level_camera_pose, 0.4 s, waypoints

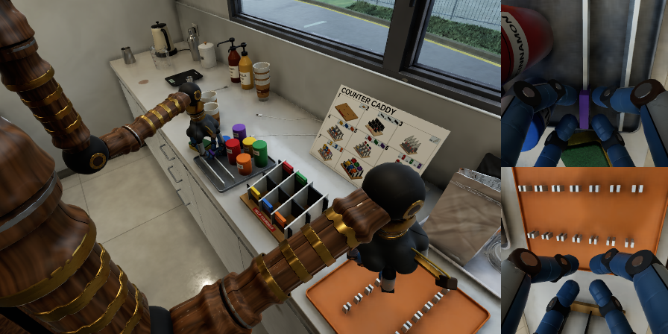R 232 585 334, 20 97 15, -96 16 23, 25, tips 0 -23 179, 22 0 178, 0 22 178, -23 0 178. L -235 740 978, 9 99 5, -21 7 -97, 32, tips 0 26 179, 25 0 179, 0 -25 179, -26 0 179. Base. Camera 1641, -6 65 76, 100 9 0
R558646333520597515404516523025t500500500i500500500m500500500r500500500 L441685494509599505479507403032t500500500i500500500m500500500r500500500 B500500500

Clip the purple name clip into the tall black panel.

R558646333520597516404516523025m500501500 L441685495509599506479508403019t500493500i492500500m500507500r508500500
